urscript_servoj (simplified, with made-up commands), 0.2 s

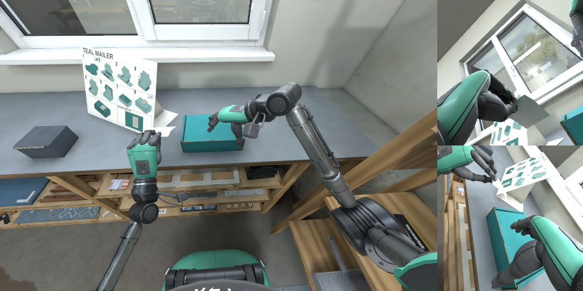R joints 37 25 -25 120 48 -85 -6, 480 -48 910, 9 9 -99, 61 79 13, 96, tips 15 -12 123, 21 106 124, 4 106 125, -12 107 122, -27 102 104. L joints -15 12 -13 121 40 28 -40, 488 168 916, 98 1 -17, -17 1 -98, 0, tips 15 -40 124, 21 -51 126, 5 -51 126, -13 -49 121, -27 -49 109. Torso joints 212. Base. Head -4 40. Camera 153 -5 1256, 64 -5 -76, -6 -100 1
right: servoj([0.6522, 0.4338, -0.4431, 2.0939, 0.8458, -1.4842, -0.1085])
right: rq_move(0)
right: set_thumb([0.015, -0.012, 0.123])
right: set_index([0.021, 0.106, 0.124])
right: set_middle([0.004, 0.106, 0.125])
right: set_ring([-0.012, 0.107, 0.122])
right: set_little([-0.027, 0.102, 0.104])
left: servoj([-0.2679, 0.2104, -0.2259, 2.1102, 0.6908, 0.4955, -0.6976])
left: rq_move(255)
left: set_thumb([0.015, -0.040, 0.124])
left: set_index([0.021, -0.051, 0.126])
left: set_middle([0.005, -0.051, 0.126])
left: set_ring([-0.013, -0.049, 0.121])
left: set_little([-0.027, -0.049, 0.109])
set_torso([0.212])
set_base([0.000, 0.000, 0.0000])
set_head([-0.0614, 0.7064])

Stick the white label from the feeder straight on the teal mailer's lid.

right: servoj([0.7905, 0.4338, -0.4480, 1.9027, 1.0057, -1.5370, -0.3228])
right: set_little([-0.028, 0.104, 0.102])
left: servoj([-0.2261, 0.0930, -0.3172, 2.0654, 0.6377, 0.4947, -0.7857])
left: set_thumb([0.016, -0.051, 0.121])
left: set_index([0.020, -0.044, 0.123])
left: set_middle([0.005, -0.047, 0.123])
left: set_ring([-0.012, -0.048, 0.121])
set_base([0.000, 0.000, -0.0002])
